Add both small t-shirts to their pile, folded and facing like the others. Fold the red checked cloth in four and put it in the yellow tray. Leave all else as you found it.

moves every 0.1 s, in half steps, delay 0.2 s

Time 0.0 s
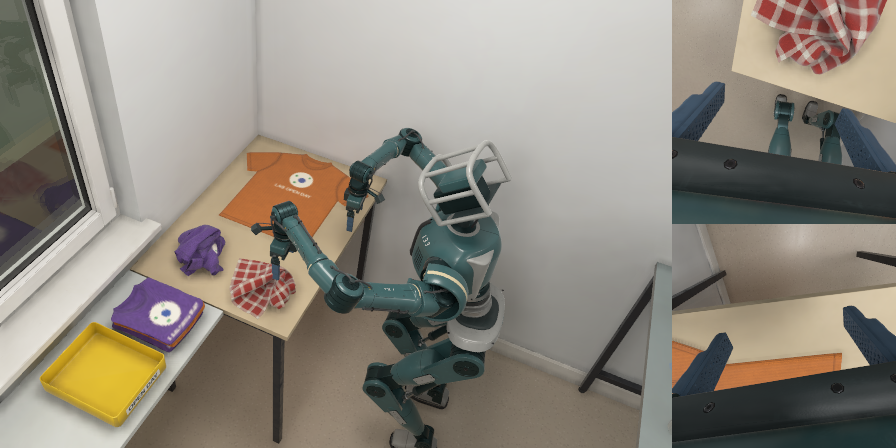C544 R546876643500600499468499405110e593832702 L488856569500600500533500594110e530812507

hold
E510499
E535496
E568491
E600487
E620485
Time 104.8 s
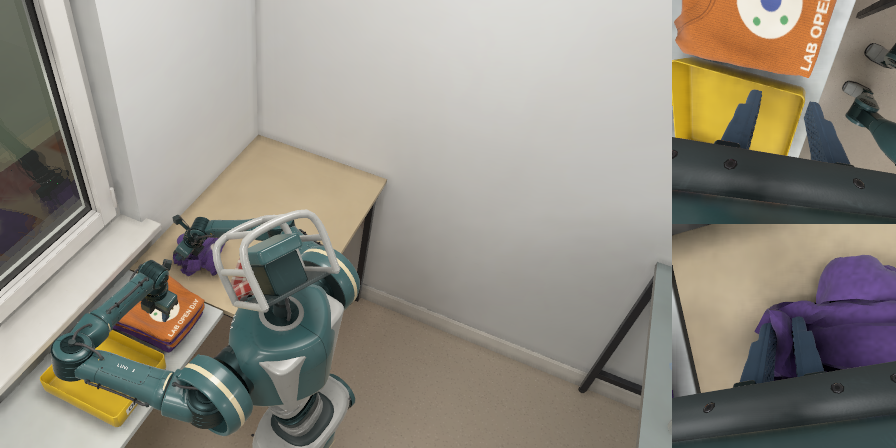C544 R394904614456587521542499591018e486831579 L401860519489598515590517459044e380796441

hold
R500502500
R500502500
R500502500500500500494
R498502499500500500494
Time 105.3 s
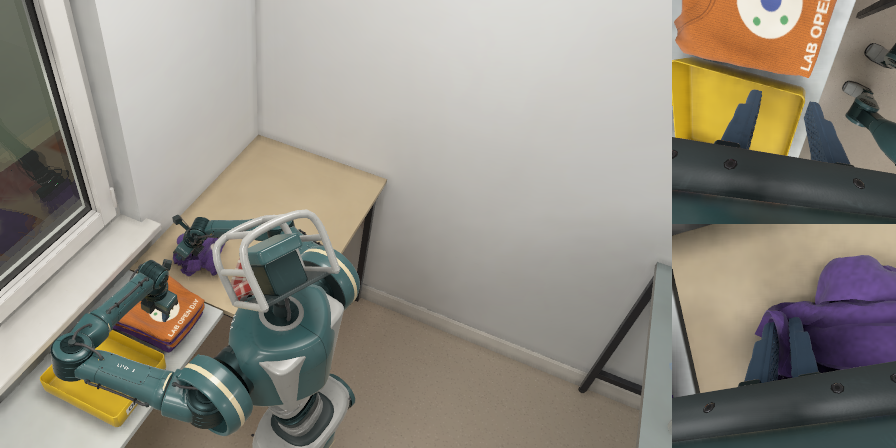C544 R394904614456587521542499591013e486831579 L401860519489598515590517459044e380796441

hold
R500502500
R499502502
hold
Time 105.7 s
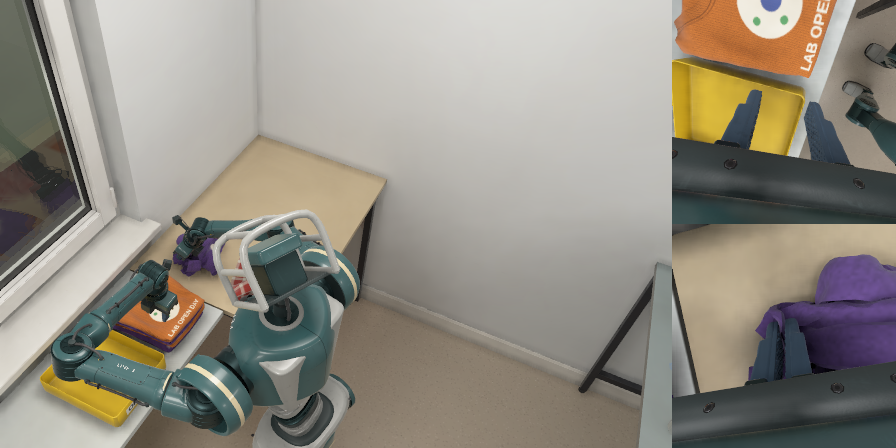C544 R394905614456587521542499591005e485831578 L401860519489598515590517459044e380796441

R500502500
hold
R500502500
hold
R498504499
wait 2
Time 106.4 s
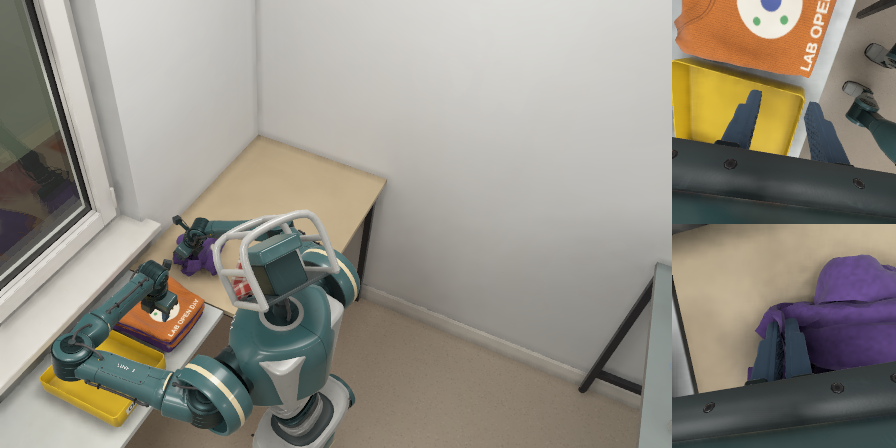C544 R394905614456587521542499591005e485832578 L401860519489598515590517459044e380796441

hold
R499502502
hold
hold
hold
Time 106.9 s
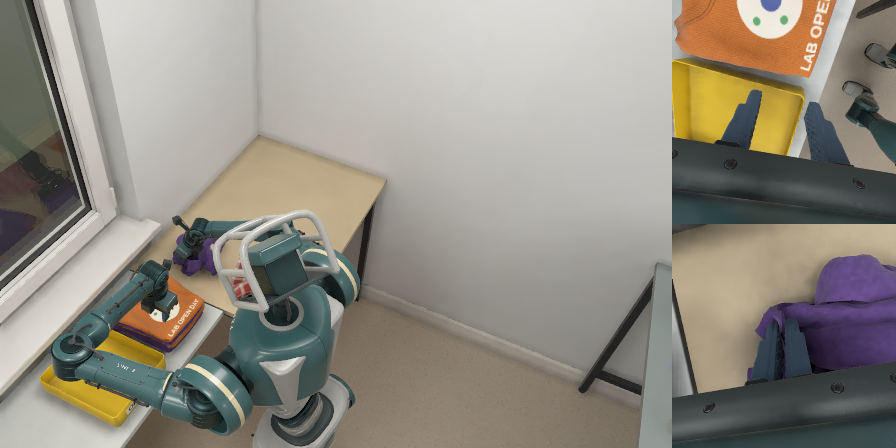C544 R394905614456587521542499591005e485832578 L401859519489598515590517459044e380796441

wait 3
R499504502
hold
R498502499
hold
R500502500
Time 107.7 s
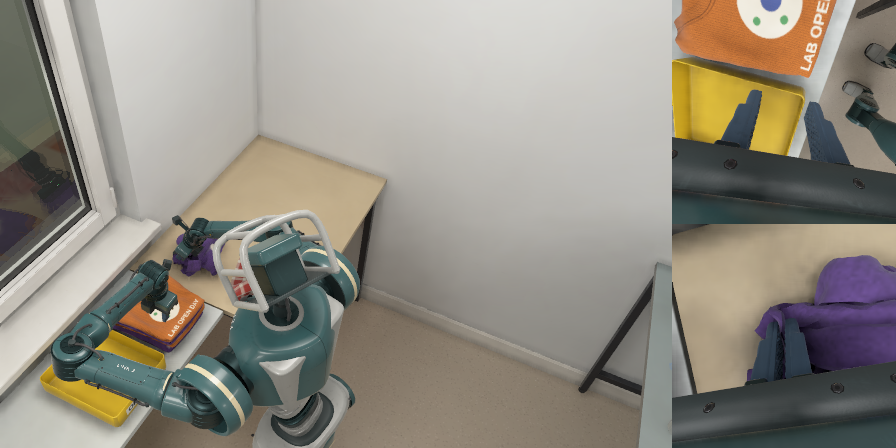C544 R394906614456587521542499591005e484832578 L401859519489598515590517459044e380796441

hold
hold
R500504500
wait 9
R499504502
hold
R498502499
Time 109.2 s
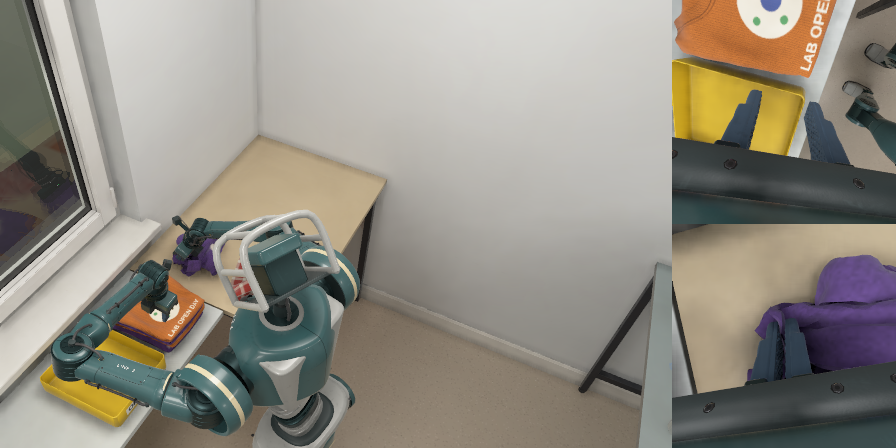C544 R394906614456587521542499591005e484832578 L401859519489598515590517459044e380796441

hold
hold
R500504500
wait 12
R504488501
R510474500499498502500
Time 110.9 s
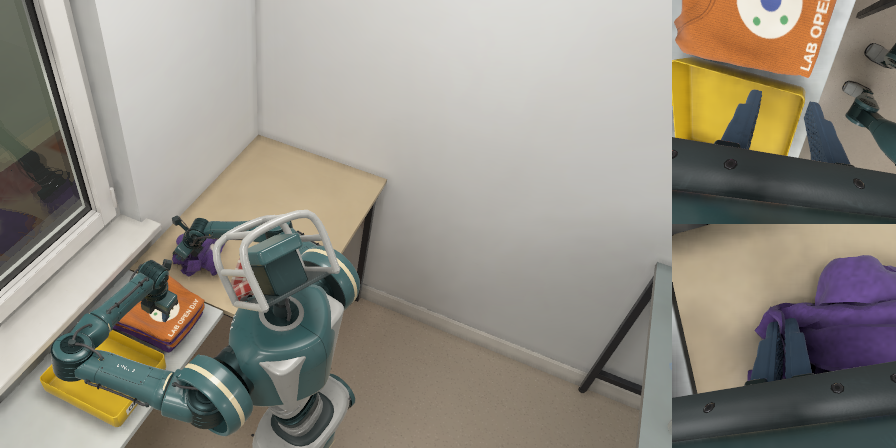C544 R394906614456587521543499591005e484832577 L401859519489598515590517459044e380796441

R513466503
R513462503
R512456501
R513454503499500502500
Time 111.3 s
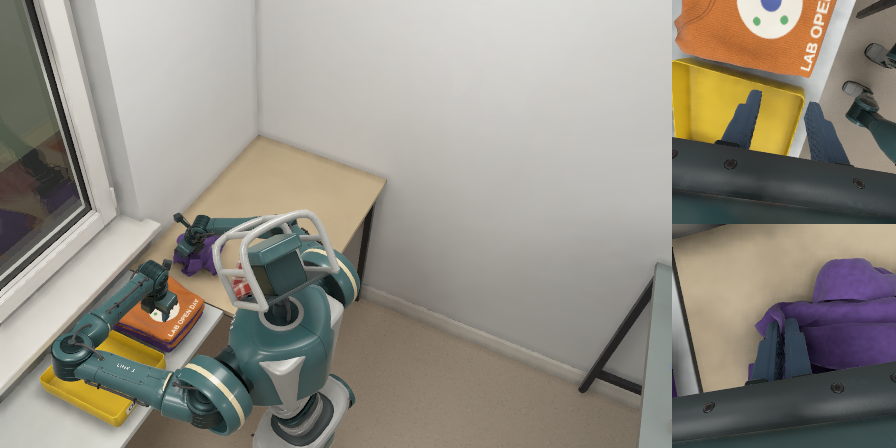C544 R395902614456587521542500591005e488830581 L401860519489598515590517459044e380796441

R515452504
R514450505
R512448504500502503500
R515446504502504504500
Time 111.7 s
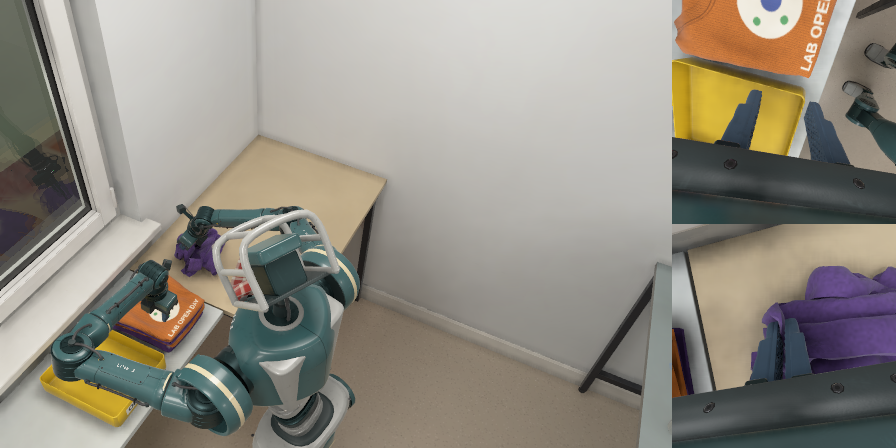C544 R398891615455587521542500591005e494825585 L401860519489598515590517459044e380796441

R518442506504504505500
R518436509502504507500
R518430509504504508500
R518428509504506508500
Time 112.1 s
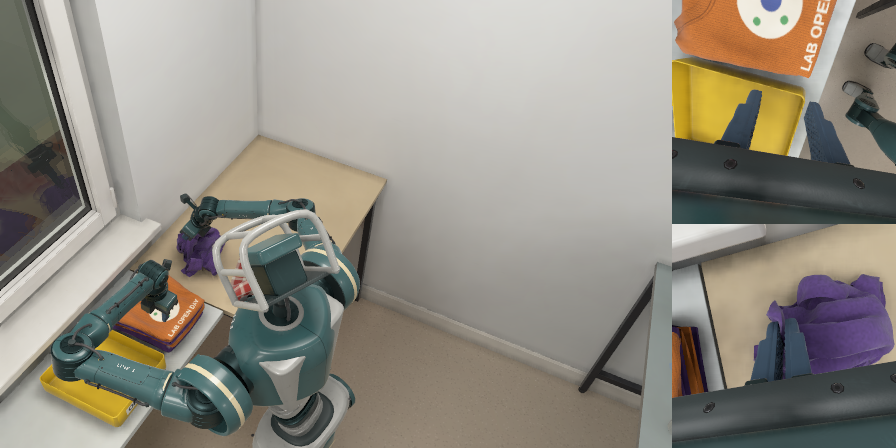C544 R402879616453585523544500590005e501820588 L401860519489598515590517459044e380796441

R520424510504506508500
R521422511504506508500
R520418513504506508500
R522418514504506505500
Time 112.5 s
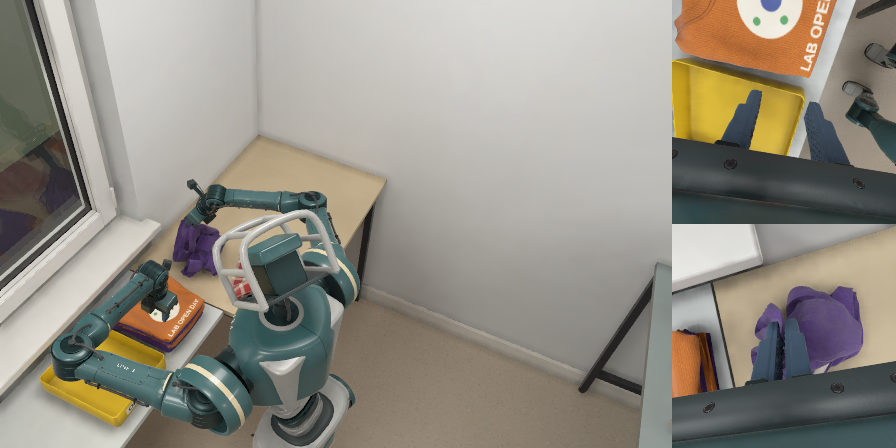C544 R406863619449581528547500588005e509815591 L401860519489598515590517459044e380796441

R522416514504506505500e526464505
R520414513504506508500
R520414513504506508500
R520416513504506508500
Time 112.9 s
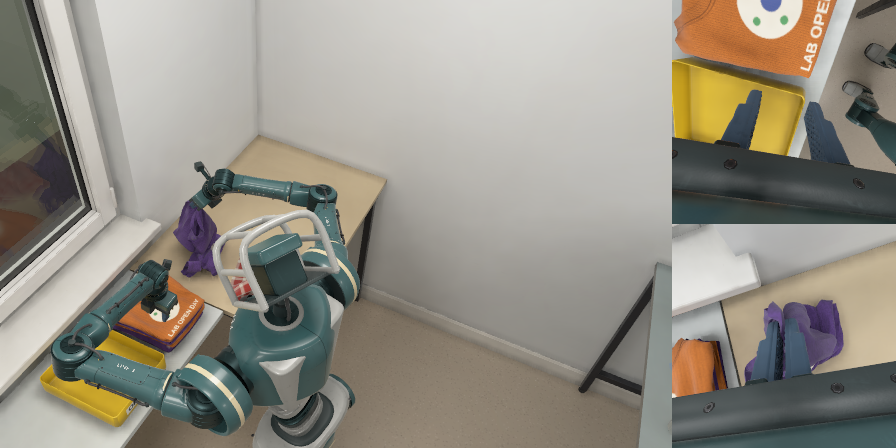C544 R411845622446578532551500586005e515808592 L401860519489598515590517459044e380796441

R519416512504504508500
R519416512505506506500
R516416512507506508500
R514420511505506509500
